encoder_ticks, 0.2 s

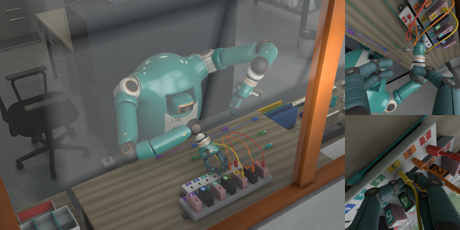R joints 65 41 -47 114 46 -85 16, 514 -50 50, 49 24 -84, 43 77 47, 0, tips 0 -2 139, 12 13 145, -12 -8 140. L joints 119 55 -78 82 -44 89 9, 446 51 293, -23 -38 -90, 70 -71 12, 36, tips 0 28 130, 12 -26 131, -12 -26 131. Torso joints 468. Base. Camera 1537 -898 1233, -71 43 -55, 54 84 -4
2787,2512,1513,3342,2570,1079,2230,0,0,-2,139,12,13,145,-12,-8,140,3399,2674,1155,2982,1546,3061,2156,36,0,28,130,12,-26,131,-12,-26,131,468,0,0,2048

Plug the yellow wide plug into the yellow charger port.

2774,2508,1504,3332,2559,1097,2227,0,0,22,121,12,-17,129,-12,-24,128,3402,2674,1156,2977,1546,3065,2154,36,0,27,130,12,-26,131,-12,-26,131,467,0,0,2048
